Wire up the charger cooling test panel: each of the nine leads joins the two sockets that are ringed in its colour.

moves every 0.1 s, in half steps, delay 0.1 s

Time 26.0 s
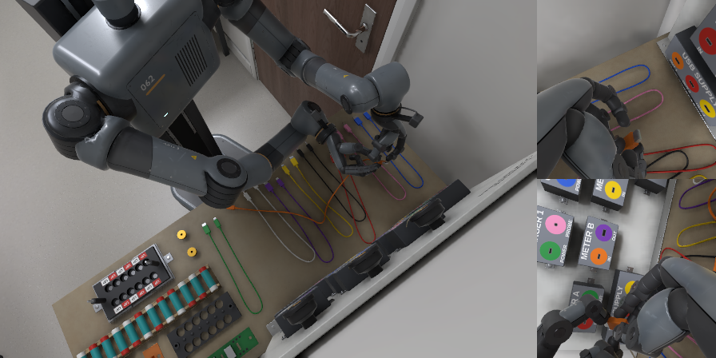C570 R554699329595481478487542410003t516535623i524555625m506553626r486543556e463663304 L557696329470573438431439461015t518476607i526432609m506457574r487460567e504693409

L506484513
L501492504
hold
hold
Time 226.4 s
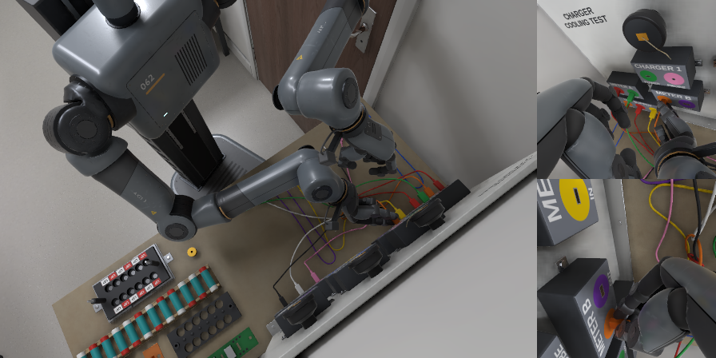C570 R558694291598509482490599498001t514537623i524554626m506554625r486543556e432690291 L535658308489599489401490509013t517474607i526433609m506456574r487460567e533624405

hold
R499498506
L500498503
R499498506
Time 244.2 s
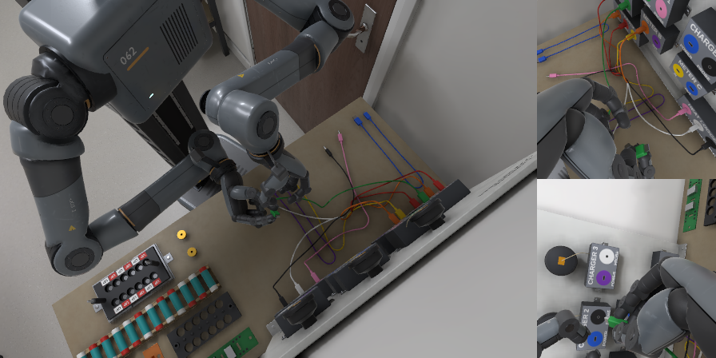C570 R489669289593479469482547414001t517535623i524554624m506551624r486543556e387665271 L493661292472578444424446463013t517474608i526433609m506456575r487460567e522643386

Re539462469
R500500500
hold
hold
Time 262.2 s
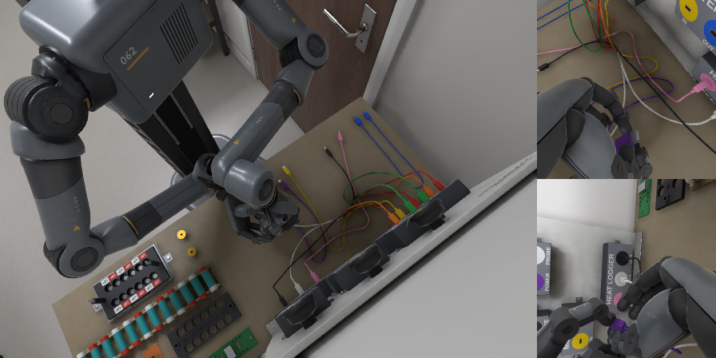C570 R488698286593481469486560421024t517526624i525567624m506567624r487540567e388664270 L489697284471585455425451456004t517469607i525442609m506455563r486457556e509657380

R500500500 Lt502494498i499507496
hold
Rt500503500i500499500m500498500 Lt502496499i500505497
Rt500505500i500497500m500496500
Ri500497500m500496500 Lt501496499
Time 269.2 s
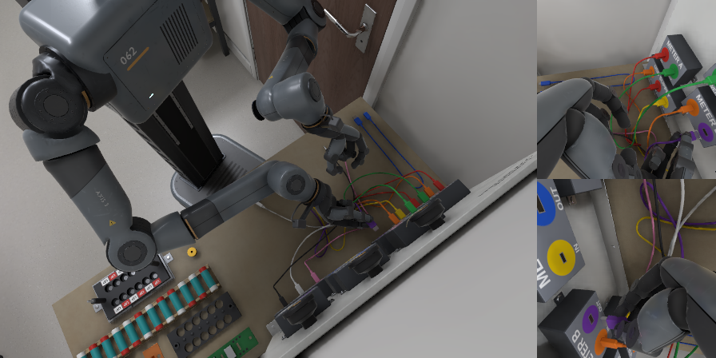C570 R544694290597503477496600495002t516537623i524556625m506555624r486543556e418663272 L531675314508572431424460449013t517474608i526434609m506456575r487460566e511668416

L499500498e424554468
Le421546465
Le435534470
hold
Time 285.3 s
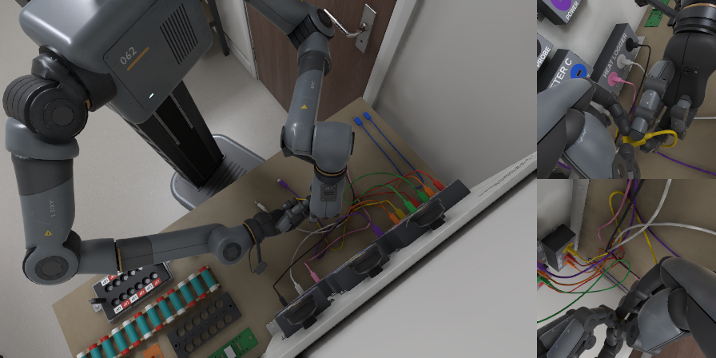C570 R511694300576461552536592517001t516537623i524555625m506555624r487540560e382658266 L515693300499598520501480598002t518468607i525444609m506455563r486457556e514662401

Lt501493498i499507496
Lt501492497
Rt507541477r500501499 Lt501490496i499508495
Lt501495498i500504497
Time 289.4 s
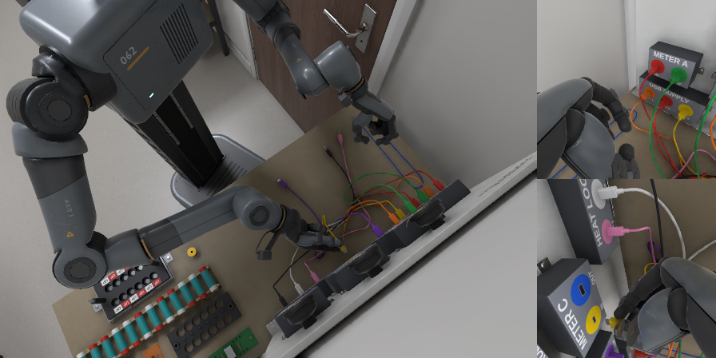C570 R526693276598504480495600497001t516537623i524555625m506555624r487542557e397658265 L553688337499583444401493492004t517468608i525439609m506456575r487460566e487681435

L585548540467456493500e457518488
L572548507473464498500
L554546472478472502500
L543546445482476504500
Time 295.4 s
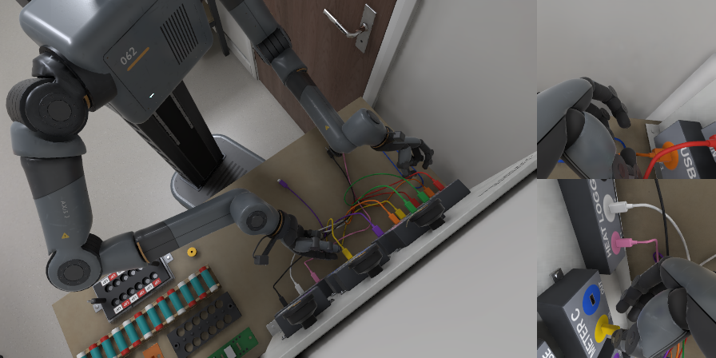C570 R522693272598506479493599493022t516527623i525566625m506566625r487542560e394656263 L585711326541554427427472438013t517474607i526433609m506456575r487460566e488683413

R453498509r500499504 L496490514m500500499
R472500504r500499503
R488500502 L502500499
R497500500 L500500497
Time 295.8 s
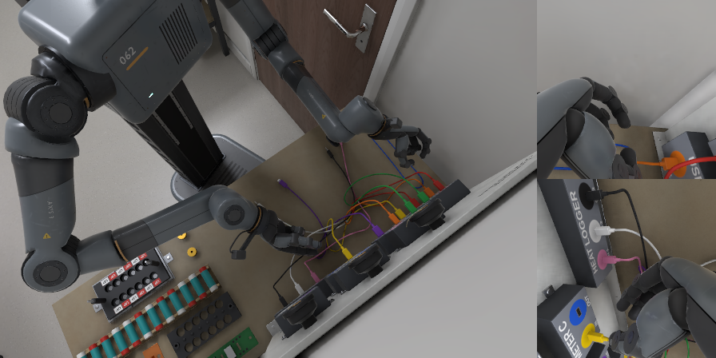C570 R512692274598505479493600493024t517526624i525567625m506567625r487541566e385654263 L584708331542554427427472438012t517474607i526433609m506456575r487460566e487683417

hold
hold
hold
hold
hold
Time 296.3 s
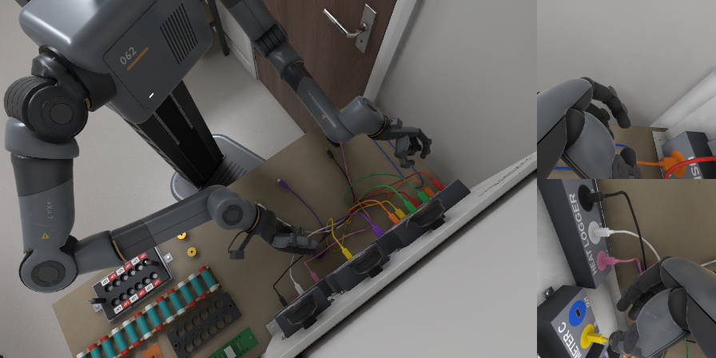C570 R512693274598505479493600493024t517526624i525567625m506567625r487540566e385654263 L584708330542554427427472438012t517474607i526433609m506456575r487460566e487683417

L500498503
hold
L498498501
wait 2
R499498506502492493500 L489502509506504501500
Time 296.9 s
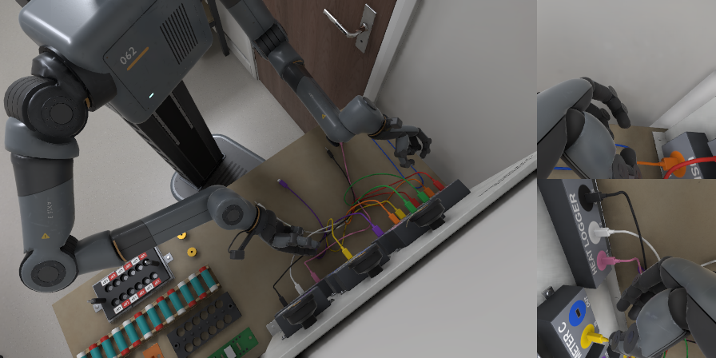C570 R512693274598505479493600493024t517526624i525567625m506567625r487540566e385654263 L584708331542554427427472438012t517474607i526433609m506456575r487460566e486684417

R501494514504478486500 L473502521514508502500
R504488528509458475500 L447504542527514505500
R508484539511442466500 L426508558537522509500e481500569
R510484545513438462500 L415510567543524509500e484494576
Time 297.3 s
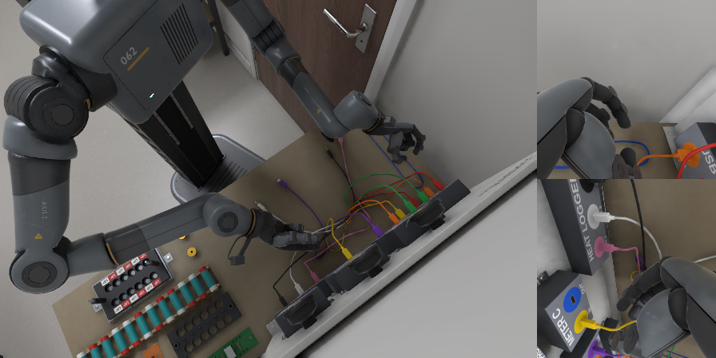C570 R513691278600496496504600496024t517526624i525567625m506567625r487540566e380652263 L578709336536562431424478440012t517474607i526433609m506456575r487460566e484684423

R509486544513440464500 L409512569547526511500e483490575
R506488531509456473500 L409514569549528510500e481486569
R504492518505474483500 L411516568549528510500e484484564
R502496509502486493500 L411516568547526511500e486482560
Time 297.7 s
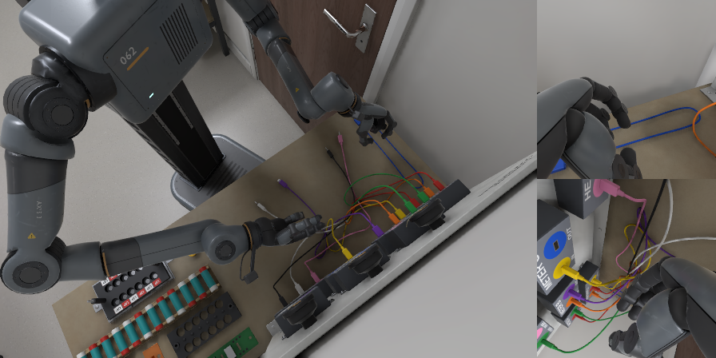C570 R514687288590471533527596511024t517526624i525567625m506567625r487540566e379651262 L558712351520585451414491450012t517474607i526433609m506456575r487460566e480682439

L414518565544524511500e487480551
L431526552537520509500e488484540
L452536536526514507500e491488525
L474534518514508504500
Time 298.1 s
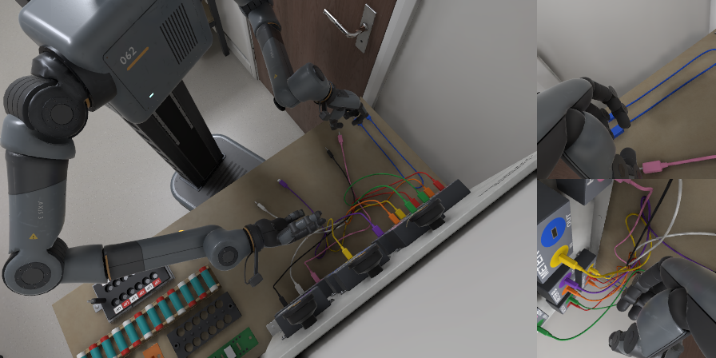C570 R514686289586467538530595513024t517526624i525567625m506567625r487540566e381650262 L540716365508597477407499464012t517474607i526433609m506456575r487460566e476679450

L492524506
L498512501
hold
hold
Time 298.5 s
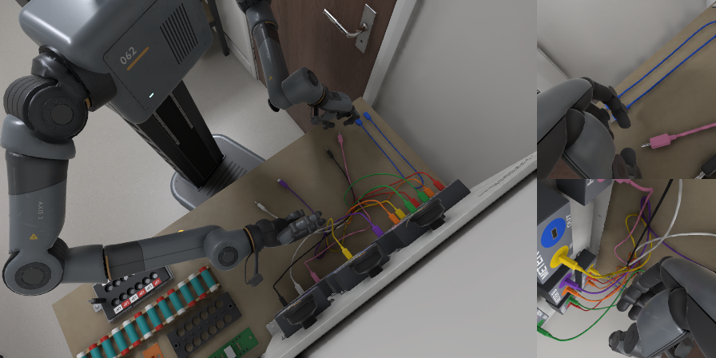C570 R514686289586468538530595513024t517526624i525567625m506567625r487540566e381650262 L537722368506598483405500467012t517474607i526433609m506456575r487460566e475678452

L501508492
L505518483502498499500
L506526475502496499500
L506530472500494500500
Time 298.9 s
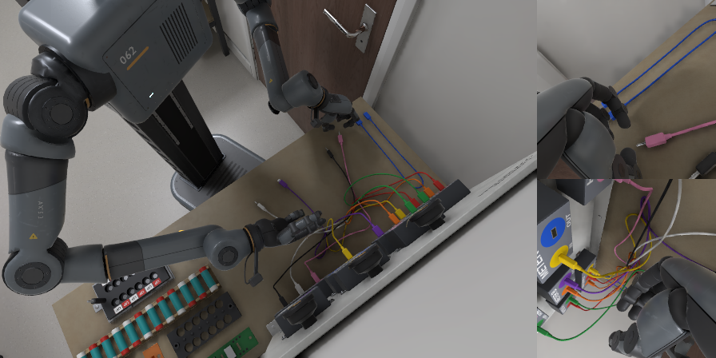C570 R514686289586468538530595513024t517526624i525567625m506567625r487540566e381650262 L537724366506598483406500467012t517474607i526433609m506456575r487460566e476679450

L502530480
L500526490
L499520498
L500514500
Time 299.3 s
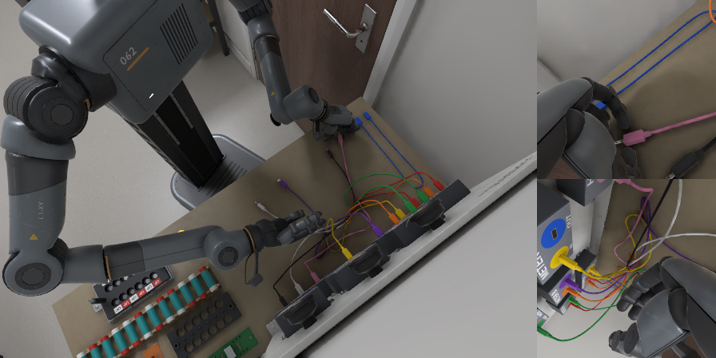C570 R514686289586468538530595513024t517526624i525567625m506567625r487540566e381650262 L538730362506598484407500464012t517474607i526433609m506456575r487460566e476681444

hold
hold
hold
Lt500496501i499505500
hold
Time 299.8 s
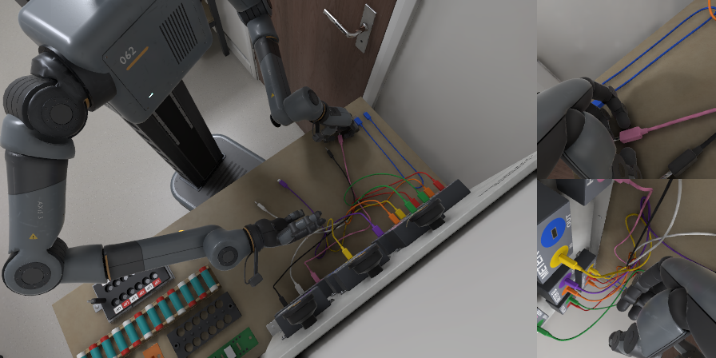C570 R514686289586468538530595513024t517526624i525567625m506567625r487540566e381650262 L538732362506598483407500464012t517473607i526434609m506456575r487460566e476681444

Li499505500
Lt500497500i500505500
Li500505500
Lt500498500i500505500
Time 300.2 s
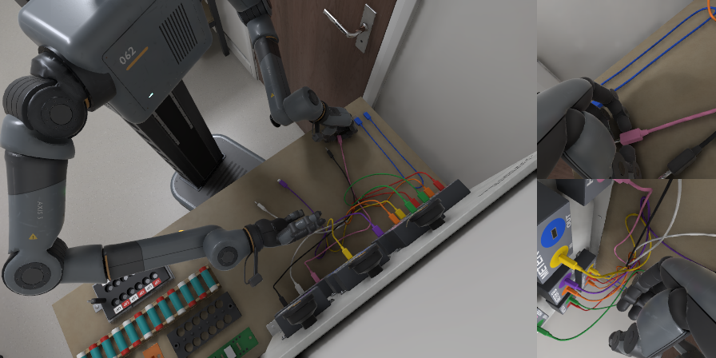C570 R514686289586468538530595513024t517526624i525567625m506567625r487540566e381650262 L537731361506598483407500464006t517470608i525440609m506456575r487460566e476681444

Lt500498501i500505500
Lt500502501i500501500
Lt500498499i500503498m500500499r500500499
Lt501493497i500507495m500500497r500500497
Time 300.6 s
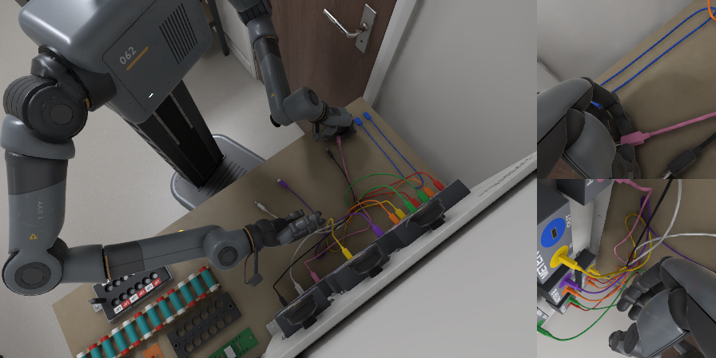C570 R514686289586468538530595513024t517526624i525567625m506567625r487540566e381650262 L538731361506598483407500464002t517469608i525444610m506456575r487460566e476681444

Lt501490496i499509494
Lm500500497r500500497
Lt501489497i499510495m500500497r500500497
Lm500500497r500500497
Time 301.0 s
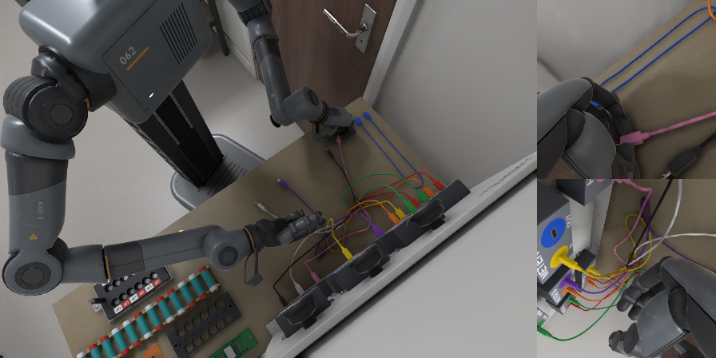C570 R514686289586468538530595513024t517526624i525567625m506567625r487540566e381650262 L538732361506598483407500464001t517468607i525445608m506456571r487460563e476681444

Lt501490496m500500497r500500497
Li499510494m500500497r500500497
hold
Lm500500497r500499498
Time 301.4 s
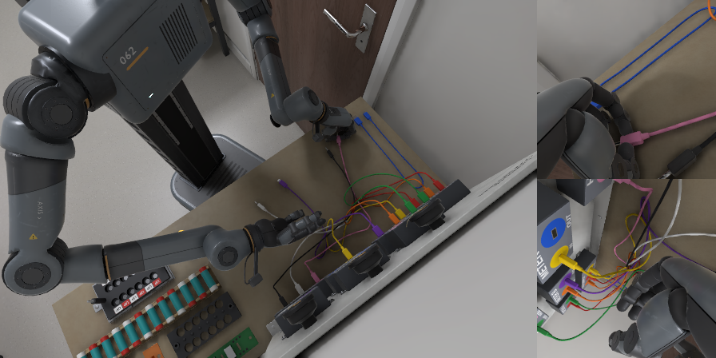C570 R514686289586468538530595513024t517526624i525567625m506567625r487540566e381650262 L538732361506598483407500464001t517468607i525445609m506456568r487460559e476681444

L501498502
L501490502
L500472500t501491497i499509495m500499498r500499499e510496503
L499454496501502502500t501495498i499506497
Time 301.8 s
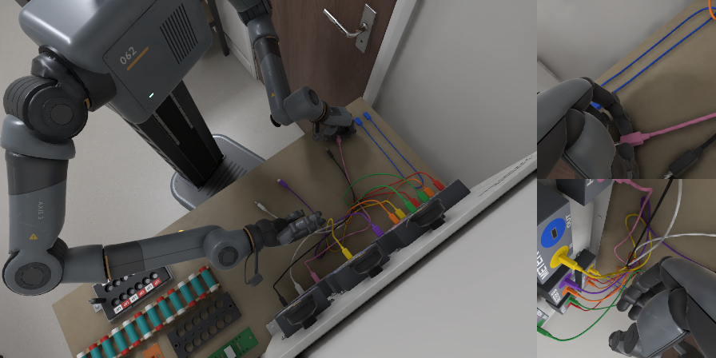C570 R514686289586468538530595513024t517526624i525567625m506567625r487540566e381650262 L538731362506598484407500464001t517467607i525445609m506456565r487459558e476681444

R498500507502498499500 L496444482505514503500t501496498i499505497r500499499
R496502514505492496500 L492440458513530507500r500499499
R491504527510486490500 L486444434521544511500
R488506543514478486500 L483448414526558513500
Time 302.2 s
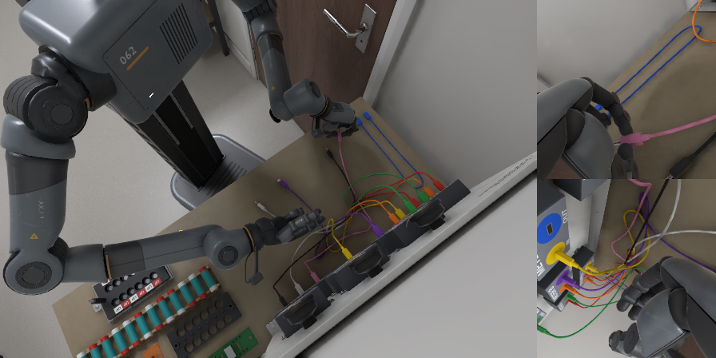C570 R514686291585466540530594515024t517526624i525567625m506567625r487540566e381651262 L536720357502599488403499475002t516468607i525445609m506455563r486457556e481680442

R486506544514478486500 L480450404530566515500e580484424
R489502531510484490500 L478448398531570516500t502495498e582476410
R494502515506492495500 L476448402530572515500t502494498i500506496e572470407
L478448411526572513500t502493498i499507496
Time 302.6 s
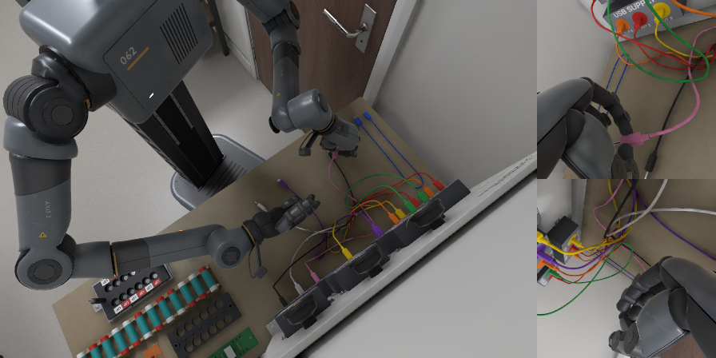C570 R511687299575454548536589529024t517526624i525567625m506567625r487540566e381655264 L532708338491599512403489521002t517468607i525445609m506455563r486457556e497677426

R500500500500498500500 L482448425517572509500t502491497i500508495
R500500500 L485448443509572505500t502490496i499509494
L487446452505576503500i499510494
L489446457504576502500t502490496
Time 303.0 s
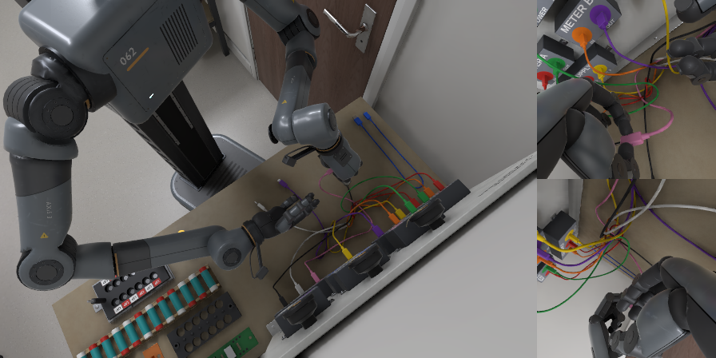C570 R511687300574453549536588531024t517526624i525567625m506567625r487540566e382655264 L527697322497595530428477566001t517468607i525445609m506455563r486457556e508670411

L491448459502576503500
L491448459502574503500
L491456466501562502500
L494472479501540502500
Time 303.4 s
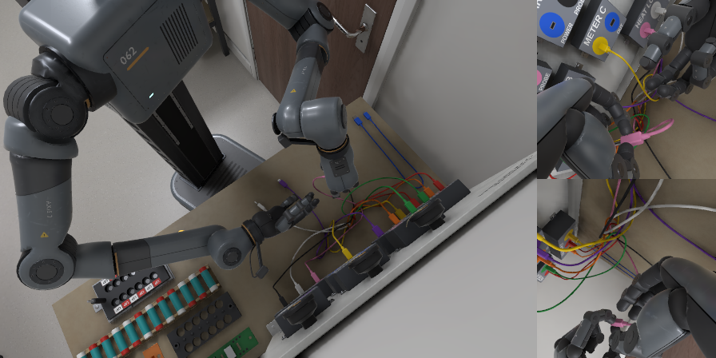C570 R511687300574453549536588530024t517526624i525567625m506567625r487540566e382655264 L526686313514594530476474593001t517468607i525445609m506455563r486457556e515662406

L497486490501522502500
L499494496t501493497i499507495
Lt501496498i500505497
hold
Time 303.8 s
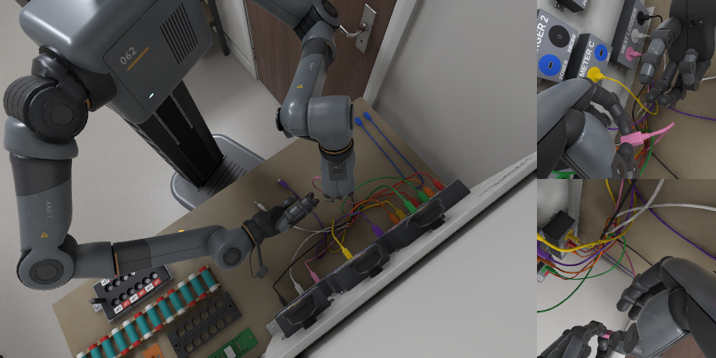C570 R511687300574453549536588530024t517526624i525567625m506567625r487540566e382655264 L525681310520594527495473596001t517468607i525445609m506455563r486457556e518659404

hold
R505498506
R511494511499502498500
R520490522498502497500
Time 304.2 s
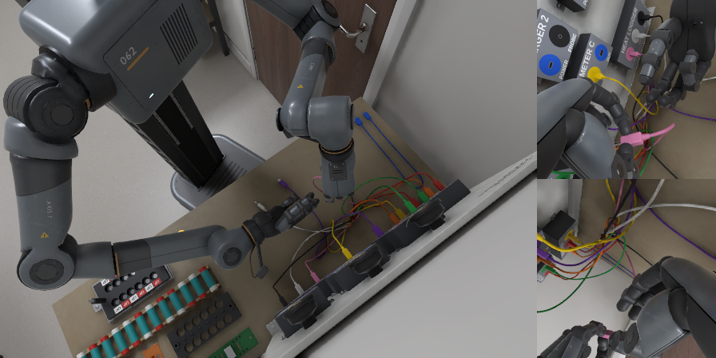C570 R511687300574453549536588530024t517526624i525567625m506567625r487540566e382655264 L525682309520594527495473596002t517468607i525445609m506455563r486457556e518659404

R528488529496504495500
R532486534
R530486532497502500500
R525486526497502500500
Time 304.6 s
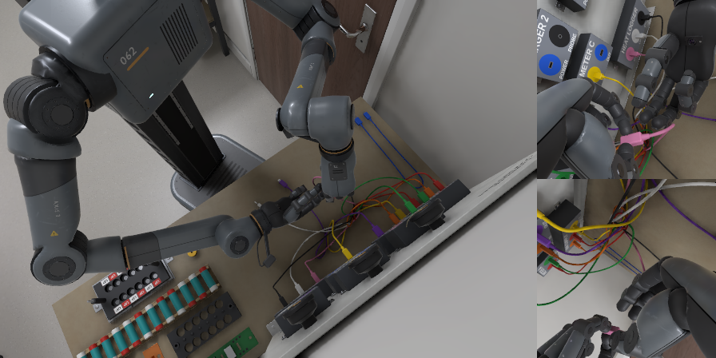C570 R517685306574452548539588528024t517526624i525567625m506567625r487540566e386659266 L525682310520594527495473596002t517468607i525445609m506455563r486457556e518659404

R518488519
R510490513
R505494506
hold
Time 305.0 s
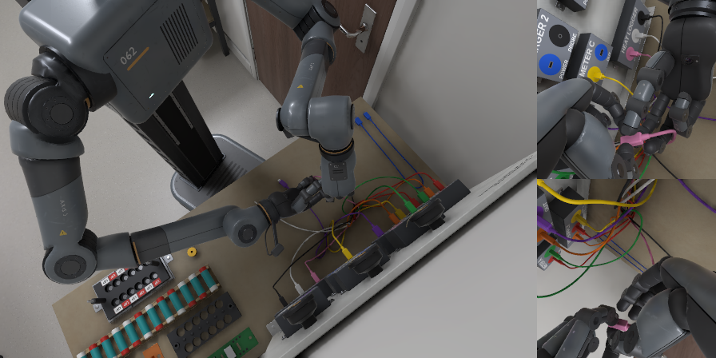C570 R521682310574453548539588526024t517526624i525567625m506567625r487540566e389661267 L525682310519594527495473596002t517468607i525445609m506455563r486457556e518659404

R501500502r500500501
hold
R500500500
hold
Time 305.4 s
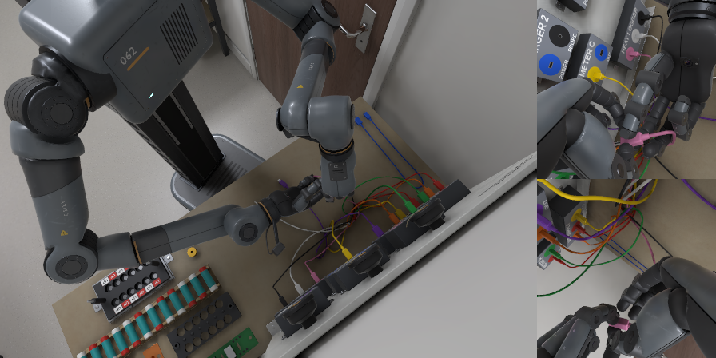C570 R521682311574453548539588526024t517526624i525567625m506567625r487540567e390661267 L525682310519594528495473596002t517468607i525445609m506455563r486457556e518659404

Rt500504500i500496500m500497500
Rt500507500i499493500m500495500
Rm500495500
Rt500506500i499493500m500495500
Rt500506500i499493500m500495500
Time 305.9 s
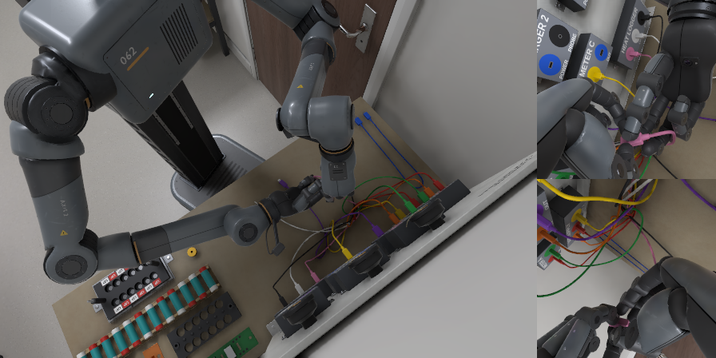C570 R521682311574453548539588526013t517532624i525561625m506562625r487540567e390661267 L525682310519594528495473596002t517468607i525445609m506455563r486457556e518659404

Rt500506500i499493500m500495500
Rt500501499i500497499m500494500
Rm500494500
Rt501511497i499491497m500496498r500500499
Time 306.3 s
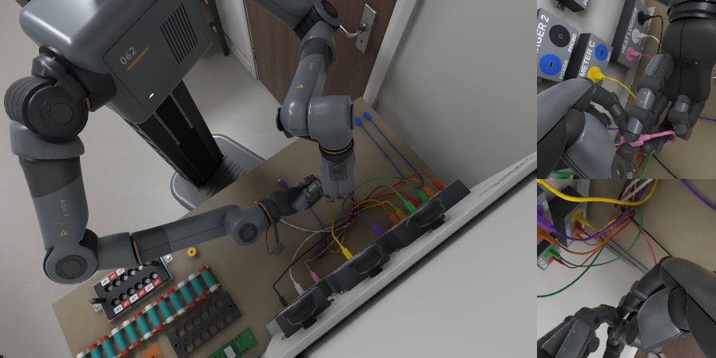C570 R521682310574453548539588526006t516534624i524557626m506557625r487540567e390661267 L525681310519594527495473596002t517468607i525445609m506455563r486457556e518659404

Rt503526491i499484495m500491494r500500497
Rt505538482i498478491m500485490
Rt506540479i498477489m500483490r500500497
Rr500500497
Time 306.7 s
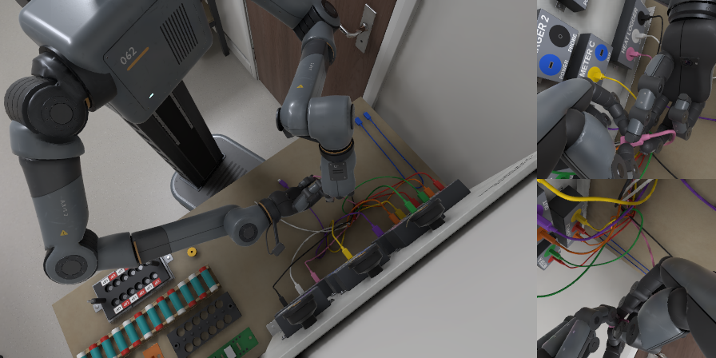C570 R521682311574453548539588526002t516536624i524555626m506556624r487540565e390661267 L525681310519594527495473596002t517468607i525445609m506455563r486457556e518659404

Ri498477489r500500497
Rr500500497
hold
Rr500500497
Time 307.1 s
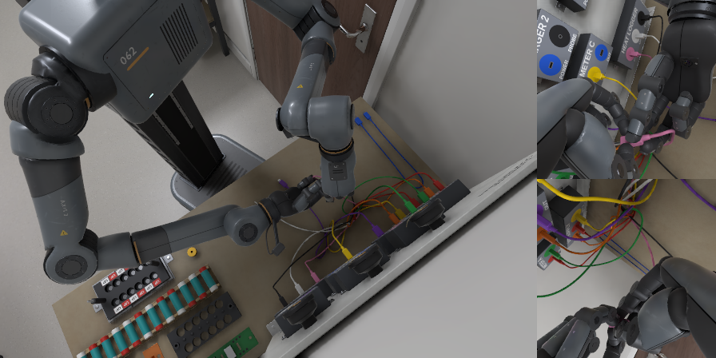C570 R521682311574453548539588526002t516537624i524555626m506556624r487541561e390661267 L525681310519594527495473596002t517468607i525445609m506455563r486457556e518659404

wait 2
Rr500501498 Lt501497499i500502499
Lt499500500i500501500
Lt500501500i500499500
Rr500501499 Lt500502500i500498500
